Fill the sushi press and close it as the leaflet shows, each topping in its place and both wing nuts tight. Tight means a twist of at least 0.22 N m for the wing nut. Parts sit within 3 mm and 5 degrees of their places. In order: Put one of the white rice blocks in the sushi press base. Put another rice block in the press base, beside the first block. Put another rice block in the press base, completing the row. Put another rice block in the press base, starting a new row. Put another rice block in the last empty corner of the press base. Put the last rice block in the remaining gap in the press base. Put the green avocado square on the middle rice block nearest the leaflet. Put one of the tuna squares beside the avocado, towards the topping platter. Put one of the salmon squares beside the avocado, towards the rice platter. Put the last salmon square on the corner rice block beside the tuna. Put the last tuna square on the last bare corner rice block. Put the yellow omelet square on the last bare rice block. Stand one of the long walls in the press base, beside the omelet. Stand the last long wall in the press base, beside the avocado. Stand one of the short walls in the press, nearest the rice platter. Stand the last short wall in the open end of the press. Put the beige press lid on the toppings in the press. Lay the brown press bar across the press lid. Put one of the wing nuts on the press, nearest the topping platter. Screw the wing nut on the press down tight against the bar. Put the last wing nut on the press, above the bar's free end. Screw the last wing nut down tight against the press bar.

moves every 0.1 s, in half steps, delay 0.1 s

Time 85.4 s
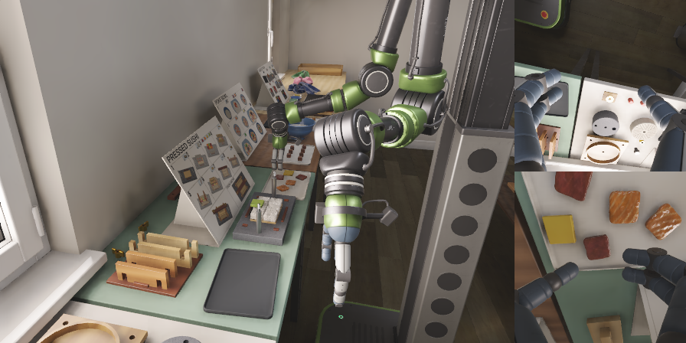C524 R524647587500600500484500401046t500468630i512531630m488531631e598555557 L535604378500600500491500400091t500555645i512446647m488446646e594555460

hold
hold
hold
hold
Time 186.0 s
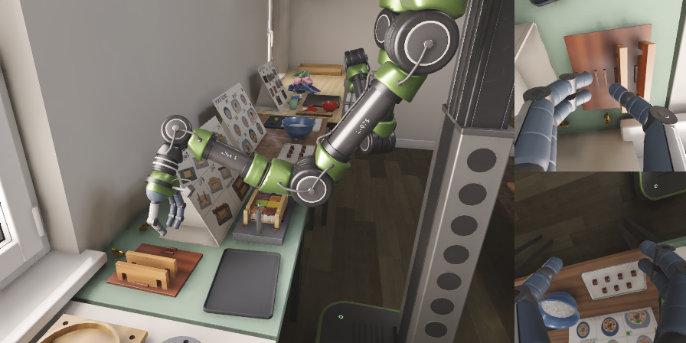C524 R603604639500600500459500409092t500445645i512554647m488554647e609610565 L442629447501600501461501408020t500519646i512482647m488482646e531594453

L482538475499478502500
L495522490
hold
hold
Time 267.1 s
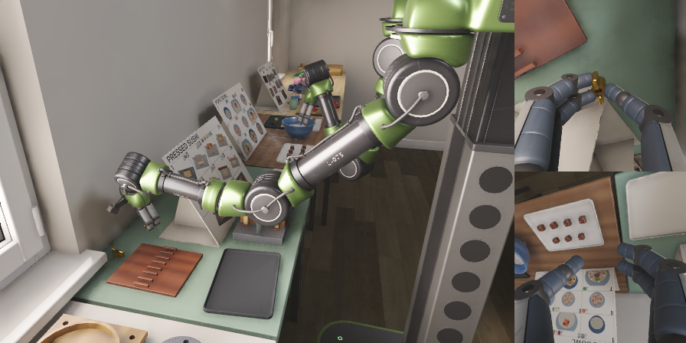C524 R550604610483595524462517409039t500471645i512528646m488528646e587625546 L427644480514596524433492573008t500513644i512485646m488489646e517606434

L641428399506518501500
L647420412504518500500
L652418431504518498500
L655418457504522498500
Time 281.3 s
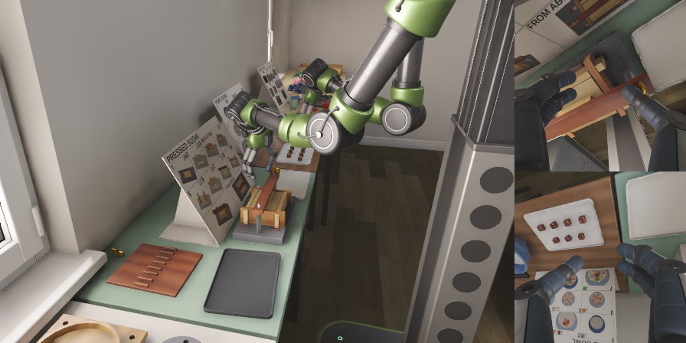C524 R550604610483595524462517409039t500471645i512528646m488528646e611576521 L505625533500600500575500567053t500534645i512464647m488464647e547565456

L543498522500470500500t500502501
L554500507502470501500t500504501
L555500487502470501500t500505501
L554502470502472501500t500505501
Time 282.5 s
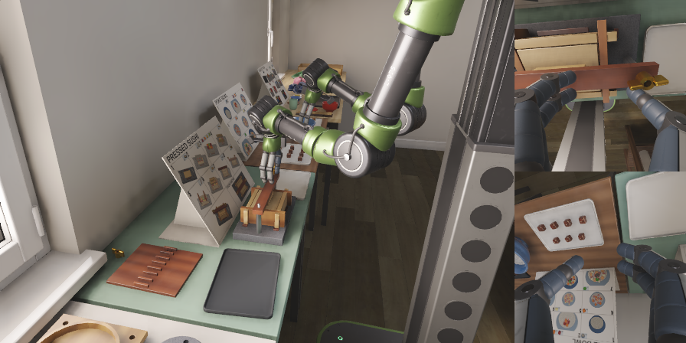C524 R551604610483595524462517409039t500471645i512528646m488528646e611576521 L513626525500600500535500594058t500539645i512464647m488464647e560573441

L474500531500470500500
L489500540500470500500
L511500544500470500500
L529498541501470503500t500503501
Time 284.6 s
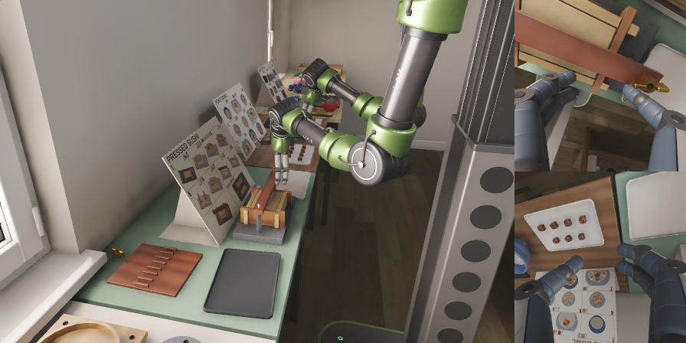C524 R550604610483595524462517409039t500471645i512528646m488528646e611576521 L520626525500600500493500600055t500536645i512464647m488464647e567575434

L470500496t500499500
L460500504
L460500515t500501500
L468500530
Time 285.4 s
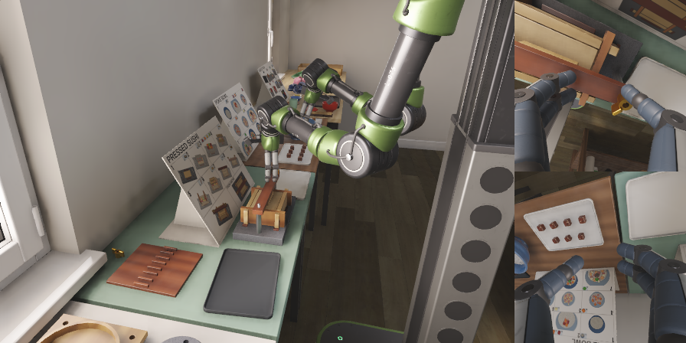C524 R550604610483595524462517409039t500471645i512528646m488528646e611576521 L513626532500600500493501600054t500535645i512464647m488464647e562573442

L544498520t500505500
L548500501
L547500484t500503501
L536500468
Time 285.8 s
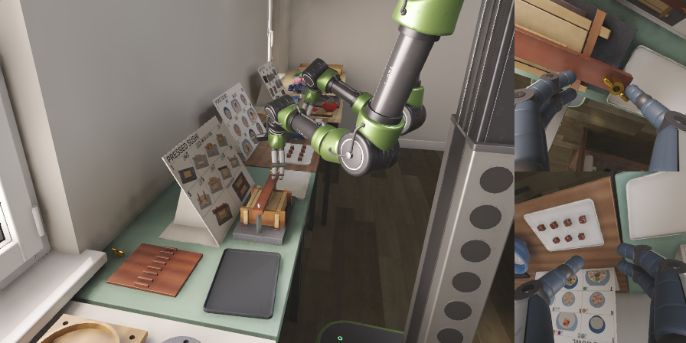C524 R550604610483595524462517409039t500471645i512528646m488528646e612576521 L519626534500600500493500600059t500540645i512464647m488464647e564573441

L524500456
L504500451t500497500
L489500453t500496500
L474500463t500494499
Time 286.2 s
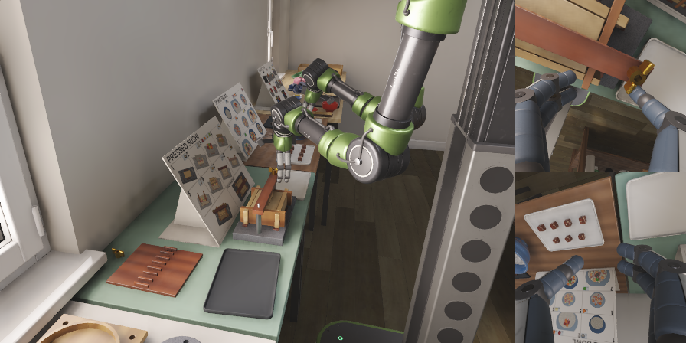C524 R550604610483595524462517409039t500471645i512528646m488528646e612576521 L522626527500600500493500600062t500543646i512464647m488464647e567575435

L461500476
L453500492t500494499
L452500510t500496500
L460498527
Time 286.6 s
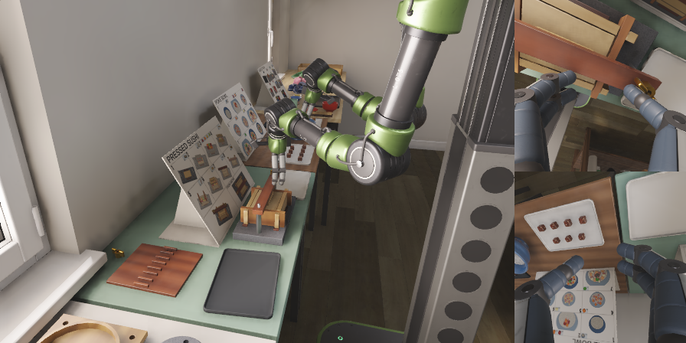C524 R550604610483595524462517409039t500471645i512528646m488528646e611576521 L516626525500600500493500600053t500535645i512464647m488464647e565574436

L474498538
L493498545t500503500
L511498544t500505501
L528498536t500506501
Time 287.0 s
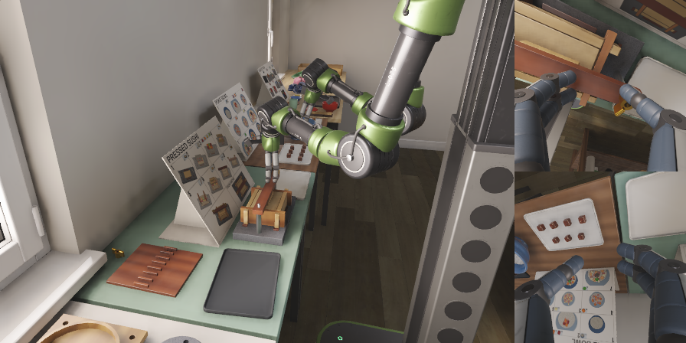C524 R550604610483595524462517409039t500471645i512528646m488528646e611576521 L513626531500600500493500600052t500533645i512464647m488464647e562573442

L542500523t500506501
L548500506t500505500
L547500491t500504500
L534498486
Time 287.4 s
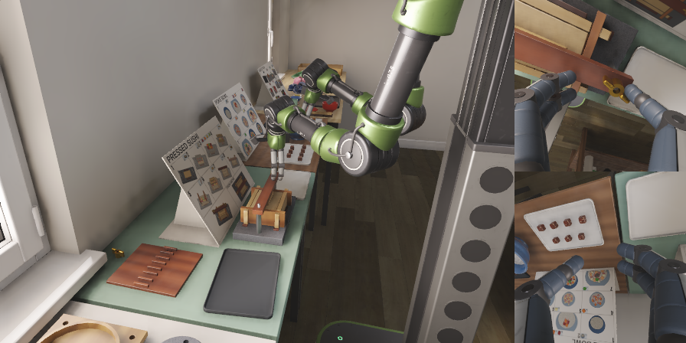C524 R550604610483595524462517409039t500471645i512528646m488528646e611576521 L519627534500600500493500600059t500540646i512464647m488464647e564573441

hold
Lt500498500
hold
Lt500497499
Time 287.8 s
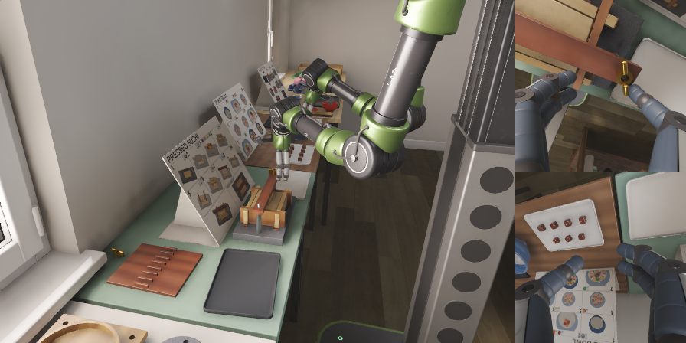C524 R550604610483595524462517409039t500471645i512528646m488528646e611576521 L521627533500600500493500600060t500541646i512464647m488464647e565574440

Lt500496499
L501500498500498500500t500500499i500504500m500504500
L496500507500490500500t500501500i500505500m500505500
L489500514502480501500i500505500m500505500
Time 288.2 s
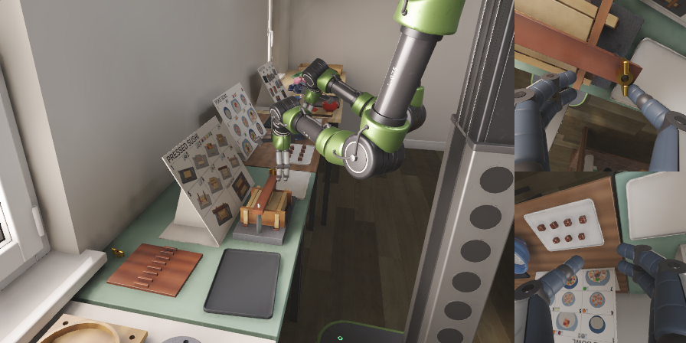C524 R550604610483595524462517409039t500471645i512528646m488528646e611576521 L521627533500600499491501600057t500541645i512466647m488466647e565574440

L481500524502474501500i500505500m500505500
L478502529502470501500i500505500m500505500
L479502527500470500500i500505500m500505500
L484502523500474500500i500505500m500505500
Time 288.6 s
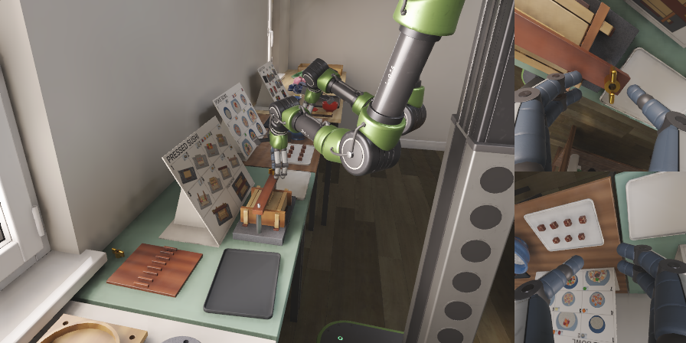C524 R550604610483595524462517409039t500471645i512528646m488528646e611576521 L518627537500600500476500597052t500541645i512472647m488472647e563573444

L491500515i500505500m500505500
L496500507i500505500m500505500
L499498502502496501500i500505500m500505500
Li500505500m500505500
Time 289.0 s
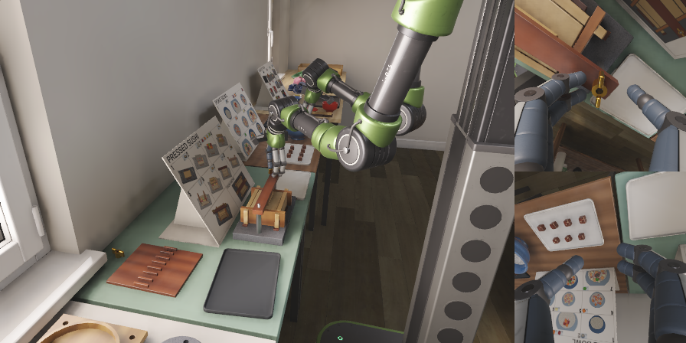C524 R550604610483595524462517409039t500471645i512528646m488528646e611576521 L516627539500600500469500595047t500541645i512477647m488478647e562572446

Li500505500m500505500
Li500505500m500505500
Li500505500m500505500
Li500505500m500506500
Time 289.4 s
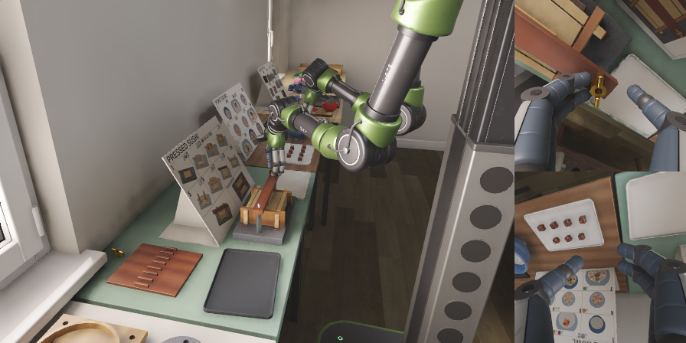C524 R550604610483595524462517409039t500471645i512528646m488528646e611576521 L516627539500600500469500595042t500541645i512483647m488482647e562572446

Li500505500m500506499
Li500505500m500501499
Li500505500
L498500499500504500500t500499500i500501500m500503499
L501500498500518500500t500493500i500505498m500508498
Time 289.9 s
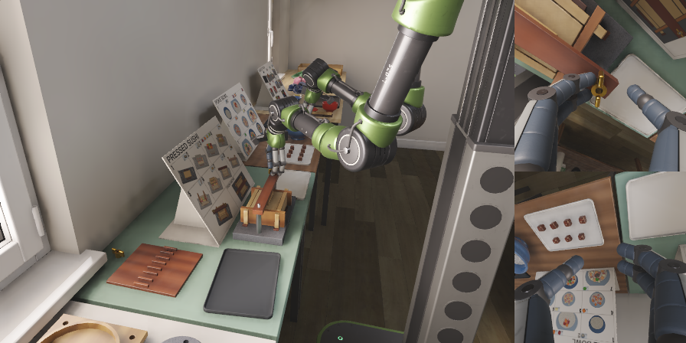C524 R550604610483595524462517409039t500471645i512528646m488528646e611576521 L517627539500600500469500595039t500541645i512487647m488483647e562572446

L501500498500538500500t500484498i500511495m500513496
L501500498500556500500t500476494i500517492m500517493
L503498499500570500500t500479494i500517492m500515493
L501498503502580501500t500483494i500521492m500518493
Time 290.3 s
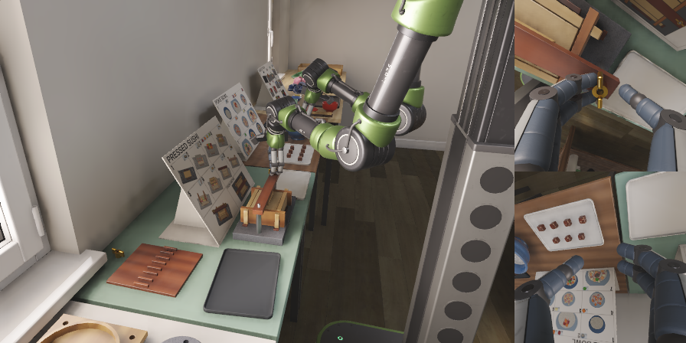C524 R550604610483595524462517409039t500471645i512528646m488528646e611576521 L517628538500600499489501599013t500523642i512491645m488493644e561572446

L501496505503588499500t500489497i500520493m500517494
L500496507503592499500i500521493
L502496508503596499500t500489497i500521491m500515494
L503498507501596498500t500487496i500522490m500516493
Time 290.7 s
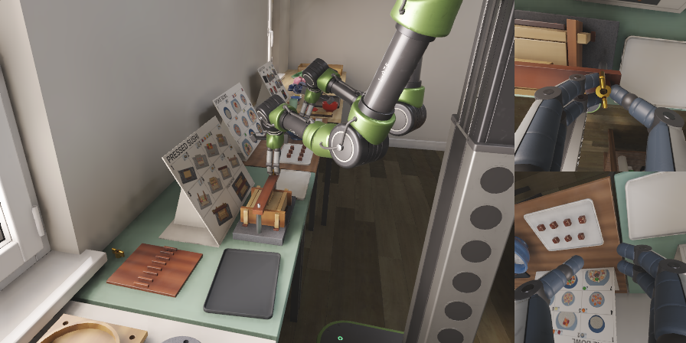C524 R550604610483595525462517409039t500471645i512528646m488528646e611576521 L517628538499600499535501594006t500519642i512493646m488497644e557570450

L505500508502596497500i500523490
L505500508502592497500
L507500507502588497500t500487495i500523489
L507500507501580498500
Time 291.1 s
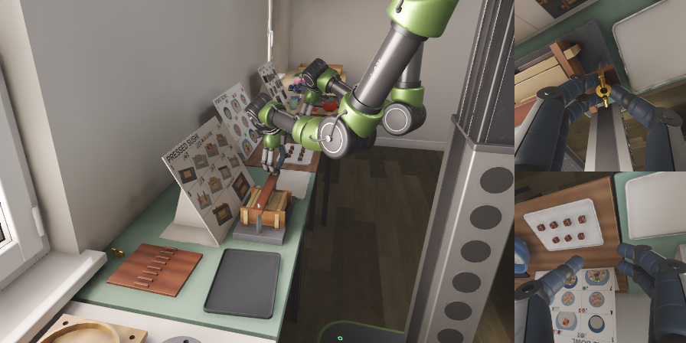C524 R550604610483595525462517409039t500471645i512528646m488528646e611576521 L516627538499600499576501565005t500518642i512493647m488499645e551566457

L507500507501570498500i500523489m500515492
L510500506501550498500
hold
Lm500512494
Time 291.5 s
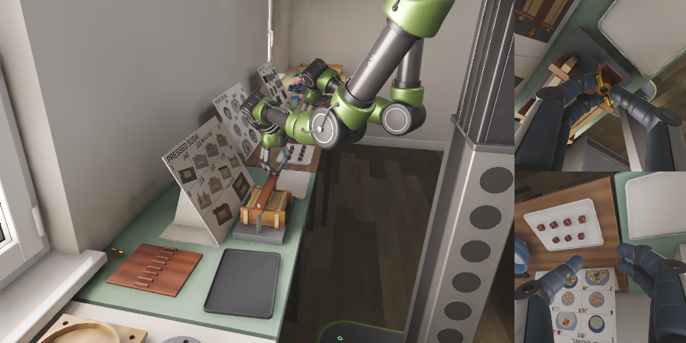C524 R550604610483595525462517409039t500471645i512528646m488528646e612576521 L516627538499600500593501536005t500519642i512491648m488501645e549563461

hold
hold
hold
Lt500493498i500513495m500506497
Lt500501500i500501500m500501500
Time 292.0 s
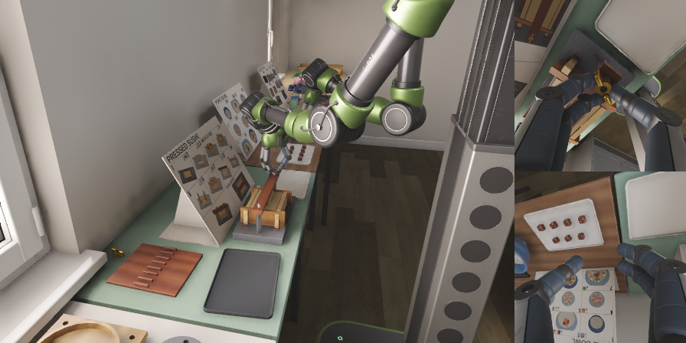C524 R550604610483595525462517409039t500471645i512528646m488528646e612576521 L516627538499600500594501534006t500519642i512490648m488501645e549563461

Lt500502500i500499500m500499500
Lt500503500i500499499m500498499
L506504506t500504500i500499499m500498499
Lt500509501i500492498m500489499
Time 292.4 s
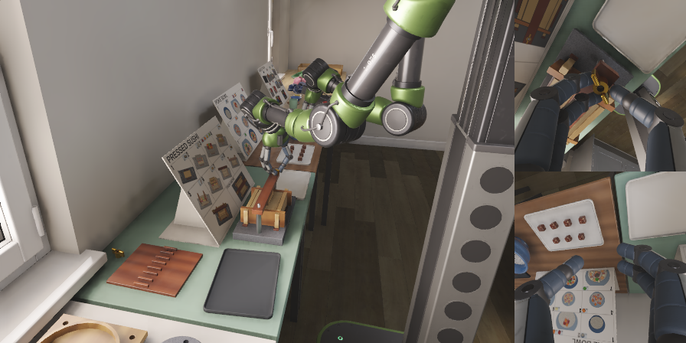C524 R550604610483595525462517409039t500471645i512528646m488528646e612576521 L517627538499600500595501533013t500521642i512485648m488496646e549563461

Lt500513502i500484498m500477499
Lt500510502i500483498m500476499
Lt500504502m500474500
Lt500498501i500498500m500491501
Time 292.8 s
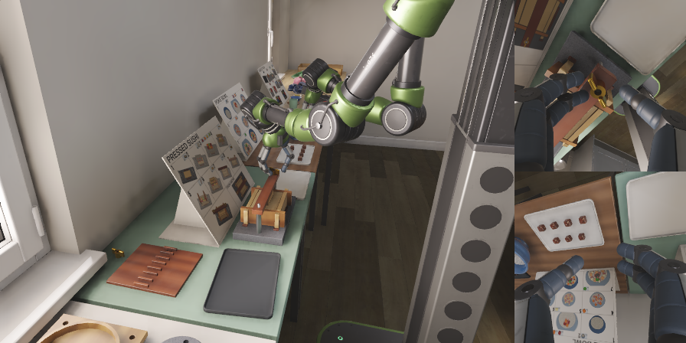C524 R550604611483596524462517409039t500471645i512528646m488528646e612576521 L517628539500600500595500532044t500533645i512469646m488473645e548562462

Lt500496501i500503501m500499502
Lt500496500m500505501
Lm500504501
Lt500499500i500502500m500504500
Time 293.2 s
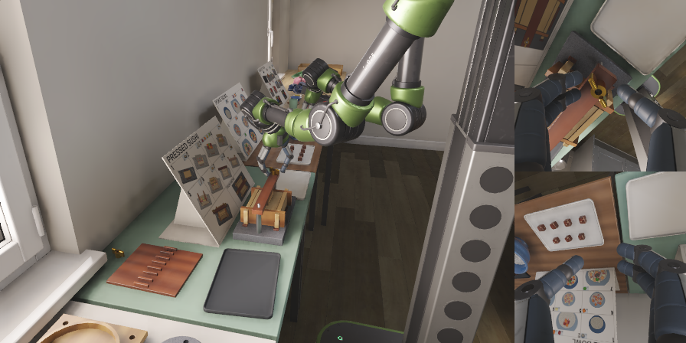C524 R550604610483595524462517409039t500471645i512528646m488528646e612576521 L517627539500600500595500532039t500528645i512472647m488471647e548562462

Lm500503500
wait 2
Lm500502500
L501488498
L501466498m500502500
L494442487502502508500m500501500
L486428466505508526500m500499500
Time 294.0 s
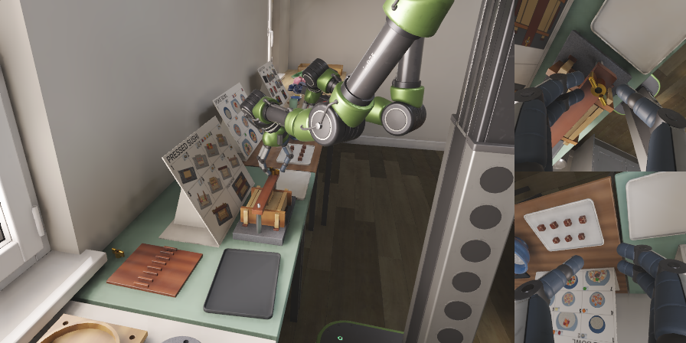C524 R550604610483595524462517409039t500471645i512528646m488528646e612576521 L517625539499600500595501532038t500528645i512473647m488474646e549563461

L470420435509516547500
L455412405511522566500
L439420378511528570500
L422442359508530564500
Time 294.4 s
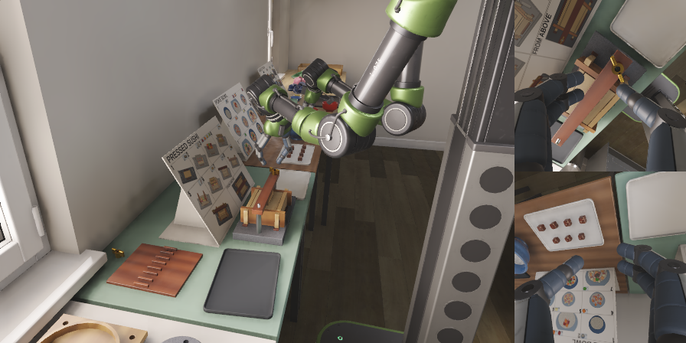C524 R550604610483596524462516409039t500471645i512528646m488528646e612576521 L511612529475596506594523524038t500528645i512473647m488473647e557570448

L411472350504532551500
L403498345500532542500
L401514343498532534500
L401522343496532530500
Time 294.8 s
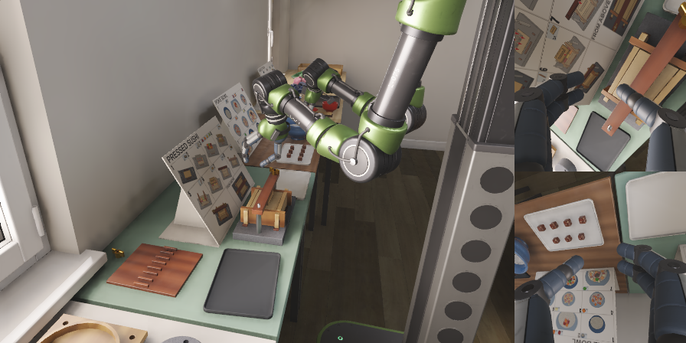C524 R550604610483595524462517409039t500471645i512528646m488528646e611576521 L496608506451585516587548510038t500528645i512473647m488473647e565575432

L397526346495534527500
L392526350491542523500
L382526355485554517500
L371526365478568510500
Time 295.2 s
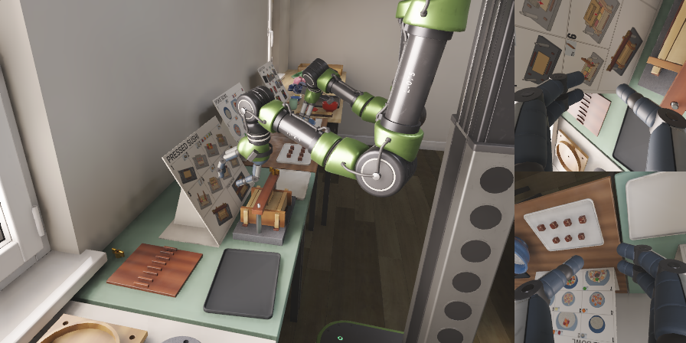C524 R550604610483595524462517409039t500471645i512528646m488528646e611576521 L480611483444579525580560491038t500528645i512473647m488473647e568576425

L363526374469578505500
L357526385463584503500
L354526401458588503500
L351526421456592503500
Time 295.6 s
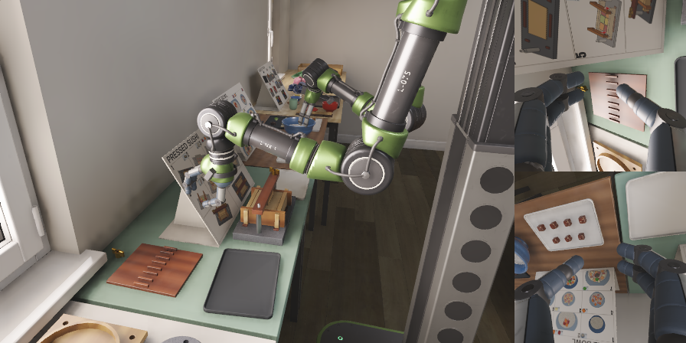C524 R550604610483595524462517409039t500471645i512528646m488528646e611576521 L458616464453581535565558451038t500528645i512473647m488473647e551573428

L351528449453592504500
L349530475449592506500
L351532498448590508500
L356532513448586513500
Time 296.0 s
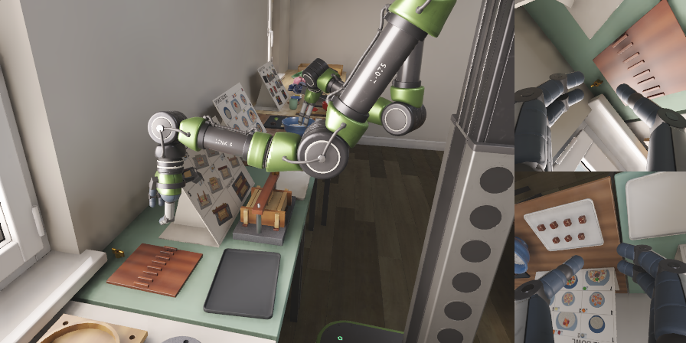C524 R550604610483595525462517409039t500471645i512528646m488528646e612576521 L434621456469589533529542414038t500528645i512473647m488473647e528562433

L375528517456576515500
L402522515465560516500
L436512513476542513500
L466506505
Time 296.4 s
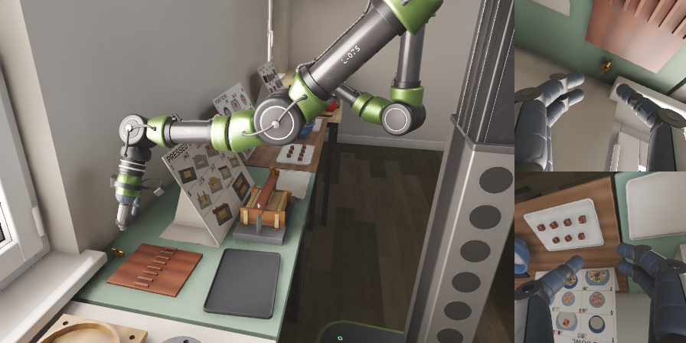C524 R550604610483595524462517409039t500471645i512528646m488528646e612576521 L415626458474594523490521403038t500528645i512473647m488473647e511548439

hold
hold
L500498500
hold
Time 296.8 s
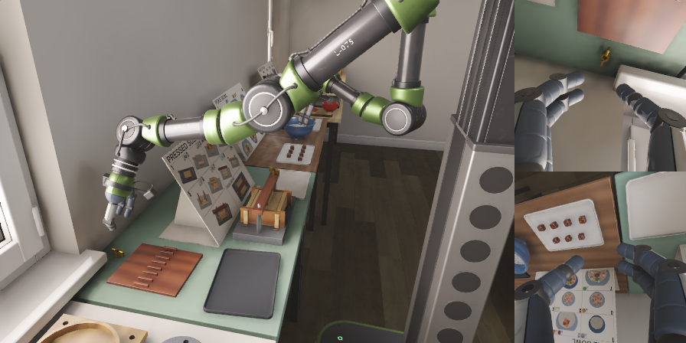C524 R550604610483595525462517409039t500471645i512528646m488528646e612576521 L412627459473594521483517403038t500528645i512473647m488473647e510546440

hold
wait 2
Re498508503 L503496499e500508500
Re494516506 Le503518499
Re493526507 Le505530499
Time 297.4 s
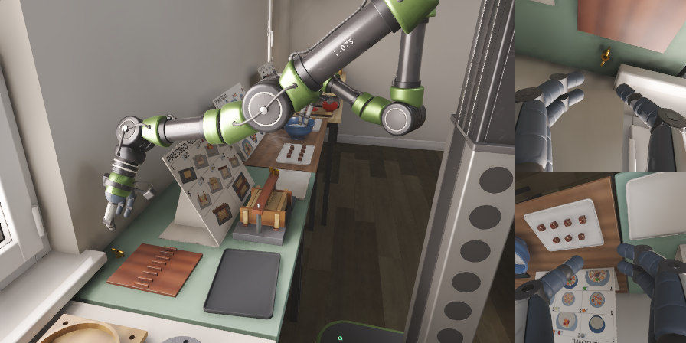C524 R550604610483595525462517409039t500471645i512528646m488528646e611577521 L412626459473594521483517403038t500528645i512473647m488473647e510548440

R501496498e492532509 Le505538499
Re488538512 Le507544497
Re487544513 Le507548497
Re486548515 Le507554497
